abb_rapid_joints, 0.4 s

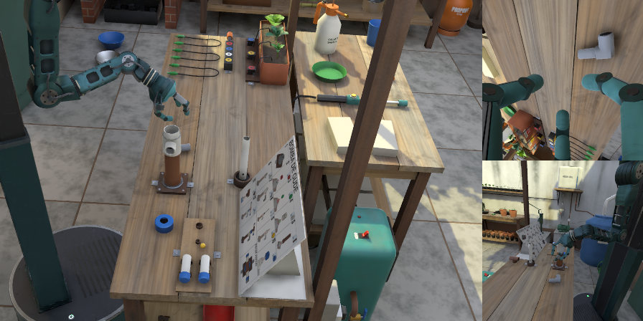R joints -2 -16 120 -43 -59 -106, 423 -63 198, 48 -4 -88, -47 83 -29, 55, tips 0 -35 153, 31 18 152, -31 18 152. Torso joints 832. Base. Camera -169 -1426 1253, 41 64 -65, 87 -48 7
MoveAbsJ [-1.5,-16.1,120.4,-42.8,-59.3,-105.6], vmax, fine, tool0;
g_MoveTo 54.5;
Set_thumb [0.0,-35.4,152.5];
Set_index [30.8,17.8,152.4];
Set_middle [-30.8,17.8,152.3];
Set_torso [832.0];
Set_base [0.0,0.0,0.0];

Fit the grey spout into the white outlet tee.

MoveAbsJ [-2.8,-5.3,96.1,-38.3,-66.0,-110.3], vmax, fine, tool0;
g_MoveTo 54.9;
Set_thumb [0.0,-35.6,152.7];
Set_index [30.8,18.2,153.0];
Set_middle [-31.5,17.4,152.4];
Set_base [0.1,0.0,0.0];
